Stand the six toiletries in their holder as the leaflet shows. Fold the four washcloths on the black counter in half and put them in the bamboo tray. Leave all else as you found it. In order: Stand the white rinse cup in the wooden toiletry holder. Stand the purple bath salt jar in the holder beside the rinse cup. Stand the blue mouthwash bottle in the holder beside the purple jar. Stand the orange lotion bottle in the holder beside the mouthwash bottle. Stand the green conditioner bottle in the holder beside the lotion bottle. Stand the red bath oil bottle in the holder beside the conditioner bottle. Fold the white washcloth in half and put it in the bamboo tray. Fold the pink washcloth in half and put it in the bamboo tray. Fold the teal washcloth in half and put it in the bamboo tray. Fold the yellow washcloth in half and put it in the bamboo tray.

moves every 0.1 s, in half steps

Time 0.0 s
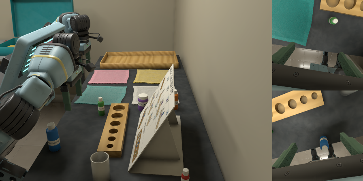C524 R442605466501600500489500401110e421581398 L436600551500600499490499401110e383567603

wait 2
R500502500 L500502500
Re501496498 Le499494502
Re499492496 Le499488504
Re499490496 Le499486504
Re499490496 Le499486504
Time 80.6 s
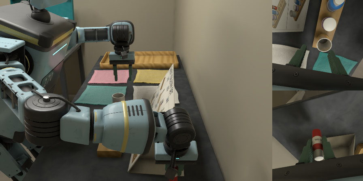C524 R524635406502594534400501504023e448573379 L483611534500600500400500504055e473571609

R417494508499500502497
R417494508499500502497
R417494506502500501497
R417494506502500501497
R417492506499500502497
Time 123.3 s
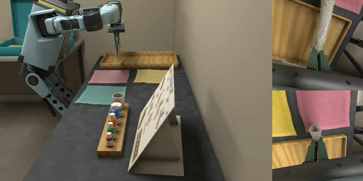C524 R463604688499600500400499495004e439555615 L460605737500600501400500495004e435564808

B496513501
B497510501
B498507500
B499505500
hold
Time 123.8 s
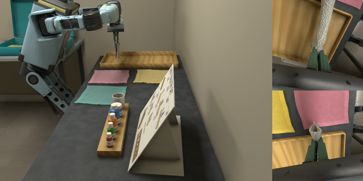C524 R461604693499600500400499495004e437555620 L458605741500600501400500495004e433564813

hold
hold
hold
hold
hold
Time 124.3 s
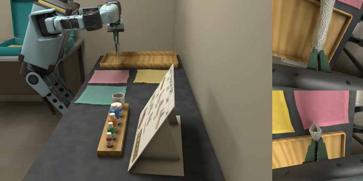C524 R462605693499600500400499495004e437555620 L458605741500600501400500495004e433564813

hold
hold
hold
hold
hold
R496500505 L496500505500500500500
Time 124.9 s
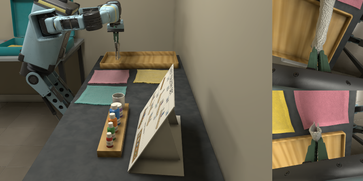C524 R462605693499600500400499495004e437555620 L458605741500600501400500495004e433564813

R491502512500502500500 L492502512
R479504523 L485504525500502500500
R473506532500502500500 L478506533
R469506537500502500500 L475506539500502500500
R469506539500504500500 L475506539500504500500
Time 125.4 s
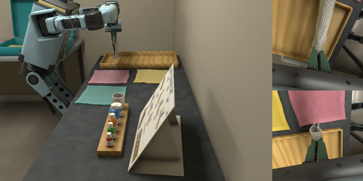C524 R456606700499600500400499497004e439555625 L454606748501600500400501496004e430565820

R469506539500504500500 L474506541
R469506539 L474506541499504502500
R467506539500502500500 L475506539
R467506537500504500500 L475508539502502501500
R469506537500504500500 L474508541502504501500
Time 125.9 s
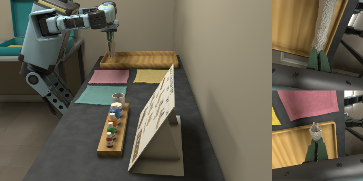C524 R447607710500600500400500500004e442555634 L447608759500600500400500500004e423567831

R469508539500504500500 L476506541
R467508539500504500500 L476506541500504500500
R467506537 L475506539
R469504537500502500500e506492539 L475506537500504500500e465496536
R472504534500504500500 L478506535
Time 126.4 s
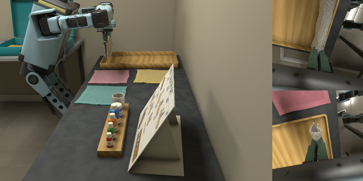C524 R439609721500600500400500503004e445555644 L440610770500600500400500503004e415568842

R479504525 L484504527
R486504515 L489504518502502501500
R494502507
L499500502
L500500500500500500500
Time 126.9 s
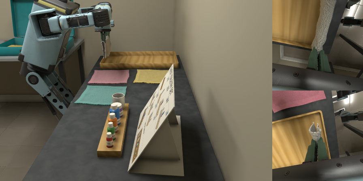C524 R436610725500600500400500504004e445554649 L438611774500600501400500504004e411568845

hold
hold
hold
hold
hold
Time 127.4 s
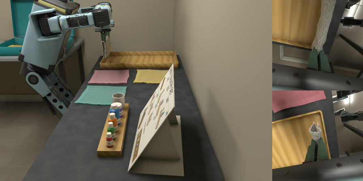C524 R436610725500600500400500504004e445554649 L438611774500600500400500504004e411568845

hold
hold
hold
R500504500 L499504502
R498510499 L499510502
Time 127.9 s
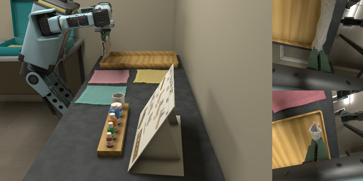C524 R436610725500600500400500504004e445554649 L438611774500600500400500504004e411568845

R496520499 L498520501
R496528499 L495528503
R496534499499502498500 L495532503
R498534499 L498534501498500499500
R504534499 L502534501
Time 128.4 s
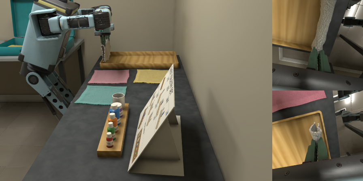C524 R435618725501600500400501505004e446558650 L437618774500600500400500504004e409572846

R509532498499500502500 L508532500
R515530498501500504500 L516528500501502504500
R521526498500502508500 L521524500502502509500
R526522497501502513500 L523522500501500513500
R525520499500500515500 L525522501500500515500
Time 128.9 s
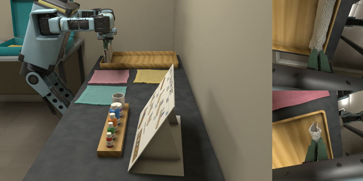C524 R439625725494600500400494505004e446564648 L441626774494600500400494505004e411575844

R525520499500500515500 L525520501502500515500
R523520498500500515500 L525520501502500515500
R523520498502500517500 L523522498502500517500
R523520498502500517500 L523522500502500517500
R525522499500500516500 L523520500502500515500
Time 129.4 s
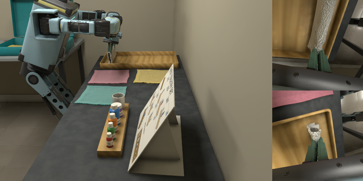C524 R445631725480598501402480505004e446570648 L448632774479598501402479504004e416578838

R523522498500500516500 L523520500500500515500
R521522498502500517500 L523522500500500516500
R521522498501500519500 L523522500501500519500
R523522498499500518500 L523522500502502517500
R523522500500500516500 L523522500502502517500
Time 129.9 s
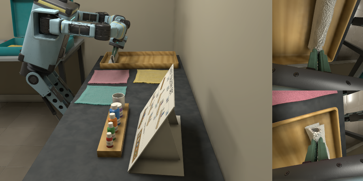C524 R452637724464593502407464505004e445576652 L454637773464593501407464505004e422582830

R521522500502500517500 L521522500502500517500e522504467
R521522498502500517500 L521522500502500517500
R521522498500500516500 L523522500502500515500
R521522500500500515500 L521524500500500515500
R521522500501500513500 L521524500501500513500
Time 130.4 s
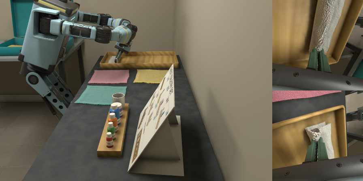C524 R457643724450587503413450504004e444582658 L459644773450587502413450504004e427584820

R521522498501500513500 L523524500501500511500
R521522498499500510500 L523524500502502509500
R521522500498500506500 L521522500502502509500
R516516500499500504500 L515516500
R509510498 L508510500501500502500
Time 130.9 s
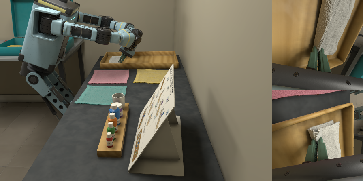C524 R463649724444582503418443504004e443586667 L465649773443582502418443504004e431587810

R502506499 L504504501
hold
R500500500
hold
R500500500499500502510 L500500500500500500510
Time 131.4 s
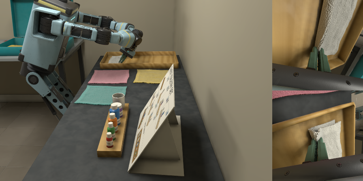C524 R463649724443582503418443504006e443586668 L465650773443582503418443504004e431587809

R502498499499500502508 L502498501500500500508
R502498501500500500505 L502498501500500500510
R502496501 L502496499
R502496501500500500506 L502496499499500502512
R504496501 L504496499
